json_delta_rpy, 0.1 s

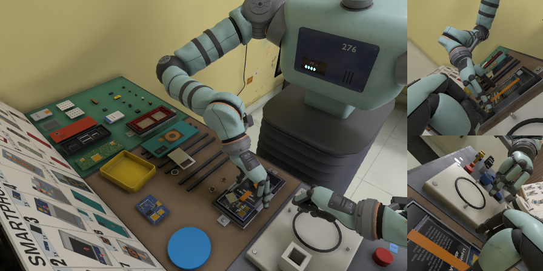R 443 18 39, 0 4 -100, 19 98 4, 55, tips 13 -8 104, 13 83 106, 6 36 62. L 438 129 78, 1 -45 -89, -14 88 -45, 0, tips 18 -37 67, 15 -38 104, 5 -37 62. Base. Camera 804 197 537, -56 -52 -64, -69 73 1

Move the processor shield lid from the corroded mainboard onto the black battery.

{"right": {"position": {"x": 2.1, "y": -3.2, "z": 0.6}, "rotation": {"roll": 0.1, "pitch": -0.1, "yaw": -4.0}, "grip": 0.48, "thumb": {"thumb_x": -0.2, "thumb_y": 4.1, "thumb_z": -5.1}, "index": {"index_x": -0.3, "index_y": -2.9, "index_z": -3.6}}}
